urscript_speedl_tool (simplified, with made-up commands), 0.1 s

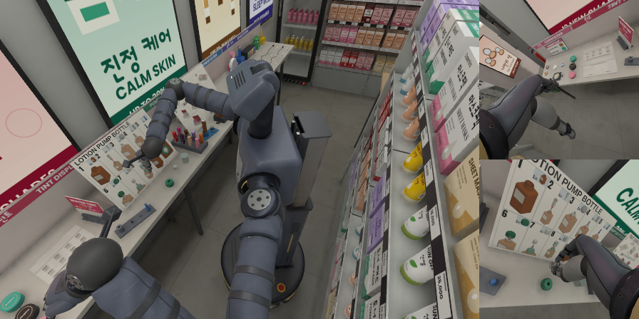R -426 742 668, -5 100 3, -73 -6 68, 3, tips 16 35 125, 16 60 125, 7 45 63, -10 42 56, -22 42 51. L -334 548 133, 0 100 0, 100 0 7, 96, tips 15 12 123, 21 -106 124, 4 -106 125, -13 -107 122, -28 -104 102. Base. Camera 1731, -2 72 69, 100 3 0

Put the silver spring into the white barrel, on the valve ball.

right: speedl(in_tool([-0.217, 0.078, -0.053, 0.01, -0.02, 0.16]), a=5)
right: rq_move(255)
right: set_thumb([0.000, 0.000, 0.000])
right: set_index([0.000, 0.000, 0.000])
right: set_middle([0.000, 0.000, 0.000])
right: set_ring([0.000, 0.000, 0.000])
right: set_little([0.000, 0.000, 0.000])
left: speedl(in_tool([0.000, 0.000, 0.000, 0.00, 0.00, 0.00]), a=5)
left: rq_move(0)
left: set_thumb([0.000, 0.000, 0.000])
left: set_index([0.000, 0.000, 0.000])
left: set_middle([0.000, 0.000, 0.000])
left: set_ring([0.000, 0.000, 0.000])
left: set_little([0.000, 0.000, 0.000])
set_base([0.000, 0.000, 0.00])
